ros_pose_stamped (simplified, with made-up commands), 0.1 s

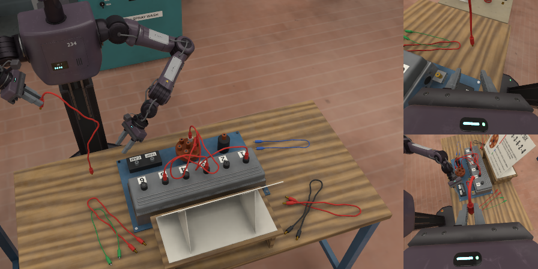R 458 -115 546, 13 62 -77, 98 -20 1, 14. L 410 126 147, 19 -70 -69, -96 -27 0, 46. Base. Camera 1625 47 1590, -61 22 -76, 33 94 1
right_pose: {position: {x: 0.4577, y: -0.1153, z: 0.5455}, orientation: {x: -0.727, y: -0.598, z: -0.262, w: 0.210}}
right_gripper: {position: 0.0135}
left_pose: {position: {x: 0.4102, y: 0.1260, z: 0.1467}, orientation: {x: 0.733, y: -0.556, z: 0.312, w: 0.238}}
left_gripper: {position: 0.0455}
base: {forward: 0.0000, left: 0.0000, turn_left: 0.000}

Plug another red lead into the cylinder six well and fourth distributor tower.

right_pose: {position: {x: 0.4391, y: -0.1092, z: 0.5193}, orientation: {x: -0.733, y: -0.602, z: -0.244, w: 0.199}}
right_gripper: {position: 0.0001}
left_pose: {position: {x: 0.4105, y: 0.1260, z: 0.1468}, orientation: {x: 0.733, y: -0.556, z: 0.312, w: 0.238}}
